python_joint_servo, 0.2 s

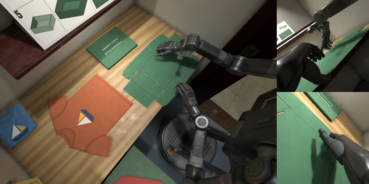R joints 31 19 -26 87 21 -70 14, 563 -175 16, 0 0 -100, 98 18 0, 0, tips 64 96 79, 23 81 105, 5 84 111, -14 78 106, -31 69 91. L joints 3 27 -61 118 -53 -36 66, 343 -35 41, 61 -33 -72, -60 40 -69, 52, tips 15 -13 125, 21 -80 125, 4 -80 125, -12 -81 122, -28 -83 109. Torso joints 323. Base. Camera 368 413 857, 19 -31 -93, -76 -64 6
right.servo_j([0.546, 0.328, -0.447, 1.514, 0.361, -1.227, 0.240])
right.gripper.move(0.000)
right.move_thumb(0.064, 0.096, 0.079)
right.move_index(0.023, 0.081, 0.105)
right.move_middle(0.005, 0.084, 0.111)
right.move_ring(-0.014, 0.078, 0.106)
right.move_little(-0.031, 0.069, 0.091)
left.servo_j([0.058, 0.474, -1.067, 2.063, -0.925, -0.636, 1.158])
left.gripper.move(0.052)
left.move_thumb(0.015, -0.013, 0.125)
left.move_index(0.021, -0.080, 0.125)
left.move_middle(0.004, -0.080, 0.125)
left.move_ring(-0.012, -0.081, 0.122)
left.move_little(-0.028, -0.083, 0.109)
torso.move(0.323)
base.move(0.000, 0.000, 0.000)

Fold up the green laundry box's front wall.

right.servo_j([0.497, 0.350, -0.446, 1.586, 0.363, -1.238, 0.246])
right.move_middle(0.005, 0.083, 0.111)
right.move_ring(-0.014, 0.079, 0.106)
right.move_little(-0.032, 0.069, 0.091)
left.servo_j([-0.065, 0.417, -0.961, 1.949, -1.343, -0.483, 1.501])
left.move_thumb(0.015, -0.012, 0.124)
